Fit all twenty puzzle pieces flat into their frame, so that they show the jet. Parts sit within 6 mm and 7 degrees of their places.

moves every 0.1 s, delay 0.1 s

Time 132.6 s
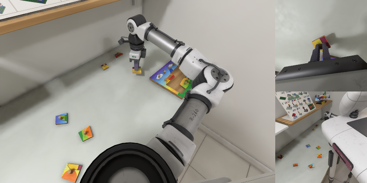C551 R502613379499600500517500598010e556570312

R555500507500481500500e518499481
R555500506500481499500
R555500506500482499500
R555500507500482500500
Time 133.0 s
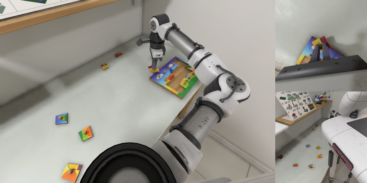C551 R526613382499600499489500599010e564571304

R555500507500481500500e509498488
R554500506500481500500e507496491
R555500506501481499500e506497492
R554501506501484499500e504498494
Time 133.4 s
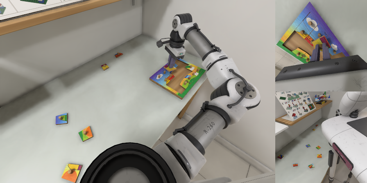C551 R549613384498600499462500593010e568572299

R552502506500487500500e500499500
R543504506500492500500e498500503
R532508504e499502502
R519509502500499499500
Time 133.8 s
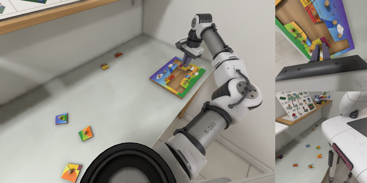C551 R570614387498600500448499585010e568571299

R509509501
R503506501
hold
hold
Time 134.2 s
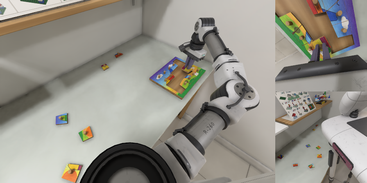C551 R574618387499600500448500585010e568573299

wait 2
R499504501
R499508501
R500510500500499500500
R501509500
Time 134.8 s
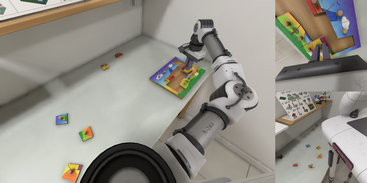C551 R573620388499600500448500585010e568574299

R501507500
R501505500
R502503500
R502502500
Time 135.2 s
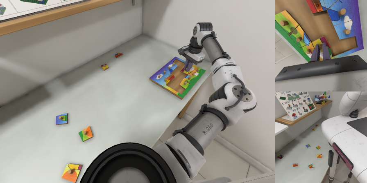C551 R574623388499600500447500585010e568576299

hold
hold
R500501500500500500512
hold
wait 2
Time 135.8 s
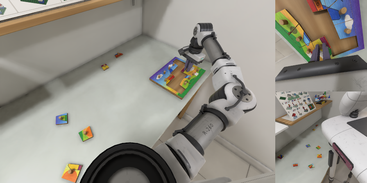C551 R574623388499600500447500585010e569576299

hold
hold
R500496500
R500489499
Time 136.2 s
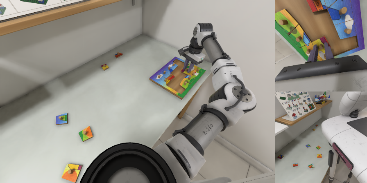C551 R574623387499600500447500585022e569576299

R495482498
R488478495
R476481490e506490490
R464488485500501500500e508494488
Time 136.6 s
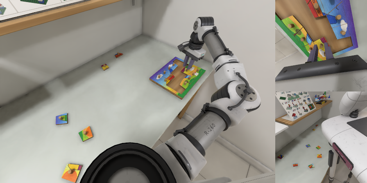C551 R571615386499600500447499585022e569573298

R455494481e508500488
R451498480e507502488
R449499479
R448499479e503494494
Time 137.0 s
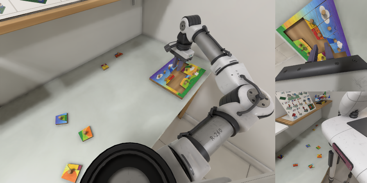C551 R551613378500600500448500585022e572572293

R447500479500500501500e501486496
R448500479e499490500
R448501479e498497503
R448500479e495498508
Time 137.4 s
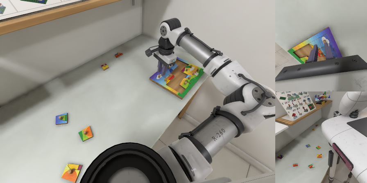C551 R529613369500600500448500585022e573568292

R448500479e492498512
R448500479e490497514
R448500479e488498517
R448500478500501500500e486498519
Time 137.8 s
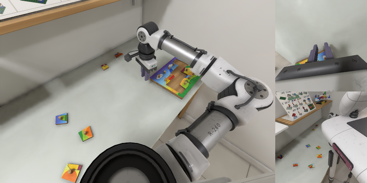C551 R506613359500600500448500585022e570567296

R448500478e483495521
R448500479e481494522
R449500479e477494524
R449500479e474495525
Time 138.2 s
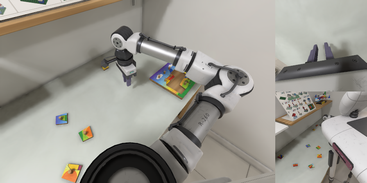C551 R484613350500600500449500586022e562565305

R448500478e470493526
R448500478500500501500e467494526
R448500479e465494525
R448500479e460495525
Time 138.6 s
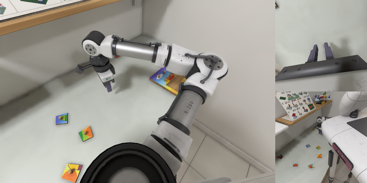C551 R462613341500600500449500586022e550562316

R449500478e458494523
R449500478e455493521
R449500479e453495519
R448500479500501501500e451495516
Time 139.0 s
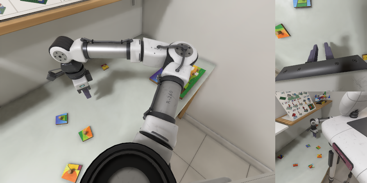C551 R439613332500600500449500586022e531559327

R448500478e449495513
R449499478e447496510
R449500478e447498507
R449500478e446498503
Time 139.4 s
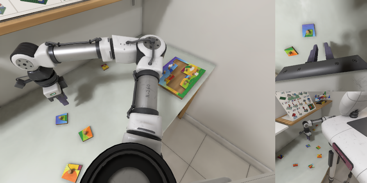C551 R417613322500600500450500586022e509557332

R448500478e446499500
R449500478e446498496
R449500479499500500500e447500493
R449500479e446500489
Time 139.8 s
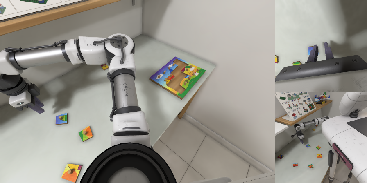C551 R395613313500600500450500586022e485556332

R449500478e448501486
R449500478e450503483
R449500478501501501500e450503479
R449500479e452503476
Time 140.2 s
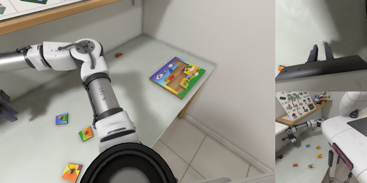C551 R372613304501600499450501586022e462557326

R449500479e452504472
R450501478500500500500e453506468
R450501478e453507463
R450501479e455507458
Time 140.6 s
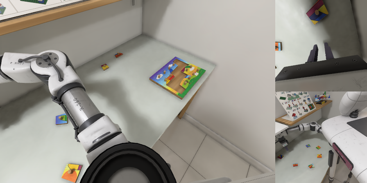C551 R350613294501600499450501587022e440559314

R456504482e460507458
R465508486
R476511491
R488512496
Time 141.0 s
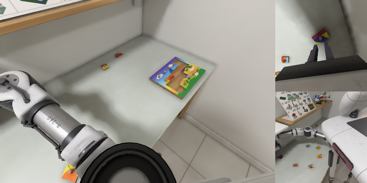C551 R333615287501600499450501587022e423562296

R496508499
R499504501
hold
hold
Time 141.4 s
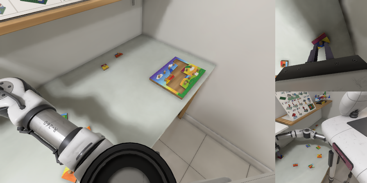C551 R330618286500600500450500587022e420565292

hold
R500503500
R500507500
R500511500
R500513500
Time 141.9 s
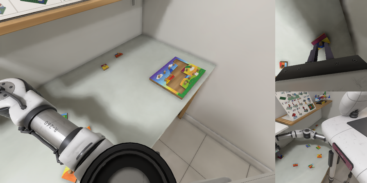C551 R330620287500600500450500587022e420566293

R500512500
R500509500500500500477
R500505500
R500502500
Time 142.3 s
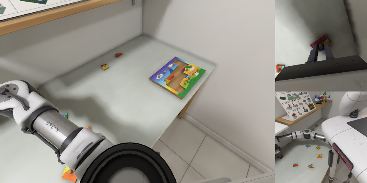C551 R330625286500600499450501587022e420568293

hold
hold
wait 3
R500493500
R501485500
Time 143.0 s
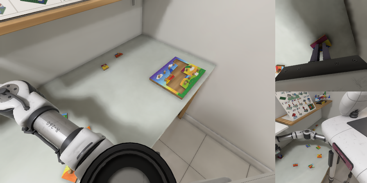C551 R330625287500600499450500587011e420568293

R506478502e506486505
R514476506500501500500e512483514
R526479511500504500500e524484528
R537486515499506500500e534487538
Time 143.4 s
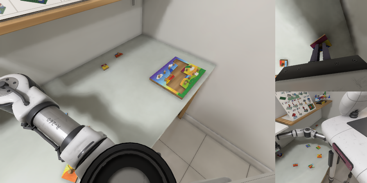C551 R333617288500600500451500587011e423563296

R546493519499509500500e541490542
R550498520499511499500e546492540
R552500521500511499500e547493536
R553501521500511499500e549493532
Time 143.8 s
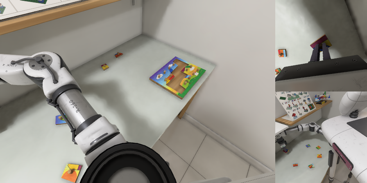C551 R352613295499600499462500593011e440558313

R552500521499512500500e550493528
R552500521499512500500e551494524
R552500521500512499500e552495520
R552500521500512499500e552495516
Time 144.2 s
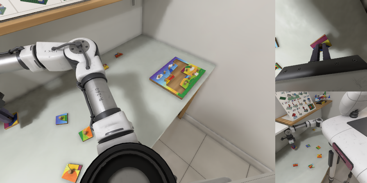C551 R375613304499600500479500598011e461555326

R552500521500511500500e555496513
R553500521499511500500e555496509
R552500521499512499500e554496505
R552500521500512499500e555498502
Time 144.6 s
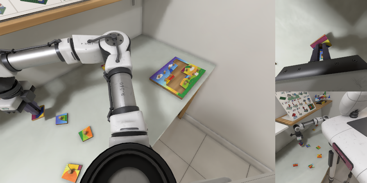C551 R397613312499600500495500600011e485553332

R552500521500511499500e555497498
R552500521500511500500e555498494
R552500521500512500500e554500491
R552501521500512499500e553501488
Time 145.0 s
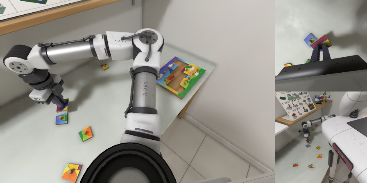C551 R420613321499600500513500599011e509552331

R552500521500511499500e552500484
R551500520500511500500e550501481
R552500521500512500500e548502478
R552500521500512499500e545503476
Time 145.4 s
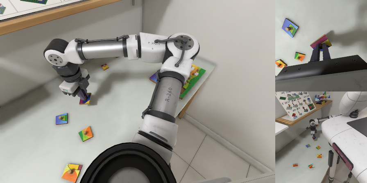C551 R442613330499600500530500595011e532553324

R552500521499511499500e541504475
R552500520500511500500e538504473
R552500521500512500500e536502471
R552500521500512499500
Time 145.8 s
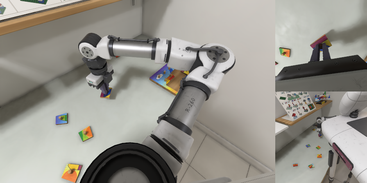C551 R465613339499600500546501589011e551555313

R552500521500512499500
R552500520500511500500e526504472
R552500520500511500500e523503473
R552500521500512499500e519503476
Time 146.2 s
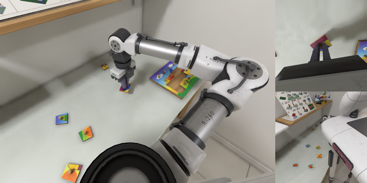C551 R487613347499600499561501579011e564557301

R552500521500512499500e516503478
R552500520500511500500e514504480
R552500520500511500500e511503483
R552500520500512499500e508502487
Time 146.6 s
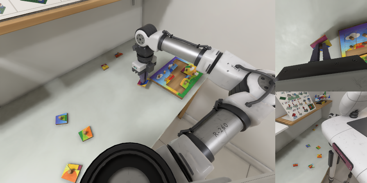C551 R510613356499600499574501568011e571558291

R552500520500512499500e506502490
R552500520501511500500e505502492
R552501520501511500500e503502495
R552500521500510499500e501503499
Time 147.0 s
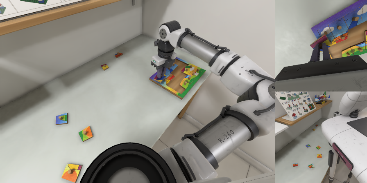C551 R533613365499600500584501554011e574560286

R550500521500507499500e499504504
R548502519500505499500e498504506
R541505516e498505505
R531508513e498506506
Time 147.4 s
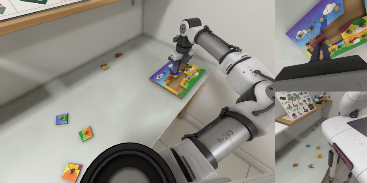C551 R555613373499600499590501543011e574561287

R518509508e499506504
R508509504e500505501
R502506501e500502501
hold
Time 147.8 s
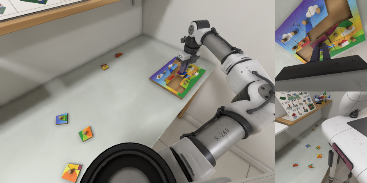C551 R564617377499600500590501543011e574564289

hold
hold
hold
R500504500
R500509500500500501500
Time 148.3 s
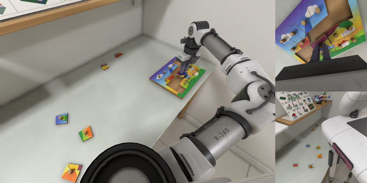C551 R564618377500600500590500543011e574564289

R500511500
R500510500
R500507500
R501505499
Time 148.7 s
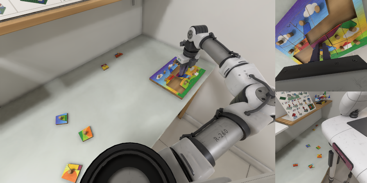C551 R564622377499600500590501543011e574566289

R501503499
R501502499
hold
hold
R500501500500500500512
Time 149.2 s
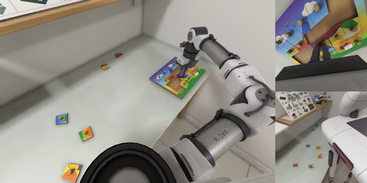C551 R564623377499600500590501543011e575567288

hold
hold
hold
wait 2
R500496500
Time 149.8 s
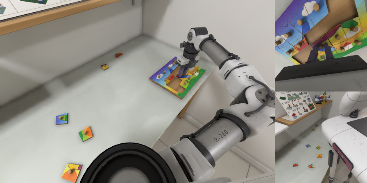C551 R564623377499600500590501543023e575567288

R500490500
R496484501
R489479504e495487505
R478480509500501500500e492488509
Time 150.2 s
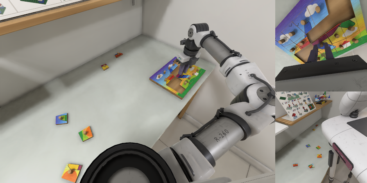C551 R563618377499600500590501543023e574566288

R466486513500503500500e488491517
R457494517500504500500e485495522
R453498519500504500500e482497525
R451499519500504500500e479498528
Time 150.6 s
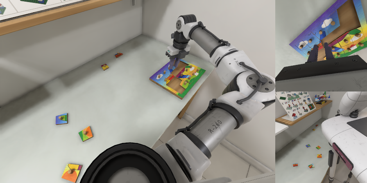C551 R548613383499600500592501539023e569562295

R450500519500505500500e478499526
R450500519500505500500e475499528
R450500520500504500500e473500527
R450500520500504500500e470499527
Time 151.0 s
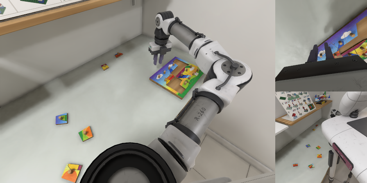C551 R526613392499600500594501533023e559561307

R451500519500504500500e469500525
R451500519501504500500e467501525
R450500519501504500500e464502525
R450500519500504500500e460502524
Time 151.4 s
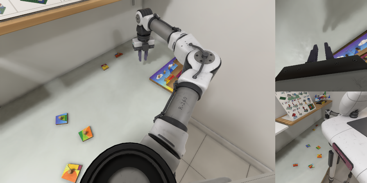C551 R505613401499600500596501527023e546561319

R451500519500504500500e457500522
R451501519500504500500
R452500519501504500500
R457501516501503500500
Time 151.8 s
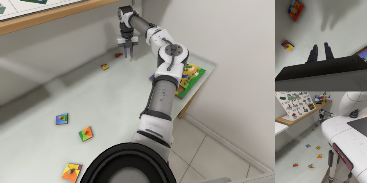C551 R484613409499600499598501521023e527561329

R465502513500502500500
R476504509
R486505506
R493504503
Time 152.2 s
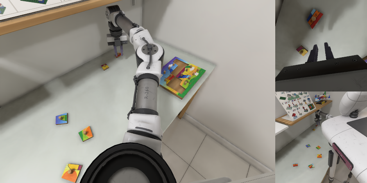C551 R470614414499600499598501518023e509564334

R497502501
hold
hold
B500499501
B502495503
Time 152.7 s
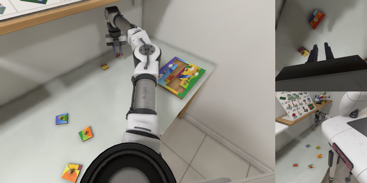C551 R469615415499600499598501518023e507565334

B504489507
B506482510
B507477513
B508472516
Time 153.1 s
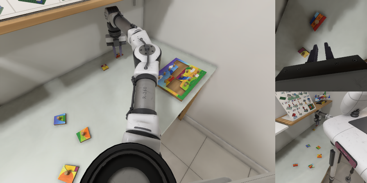C551 R469615415500600499598501518023e507565333

B510468519
B512464521
B513462523
B513460524
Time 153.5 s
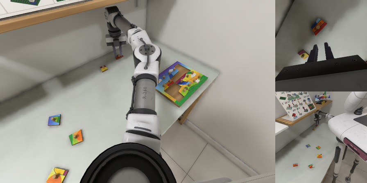C551 R469615415499600499598501518023e506565333

B513459525
B513459525
B514459524
B513461523
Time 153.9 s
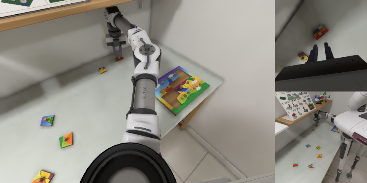C551 R469615415499600499598501518023e506565333

B512463522
B511467520
B510471518
B508475515
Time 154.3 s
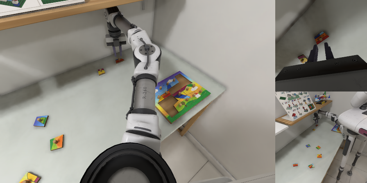C551 R469615415499600499598501518023e506565333

B506480512
B504486508
B502492505
hold
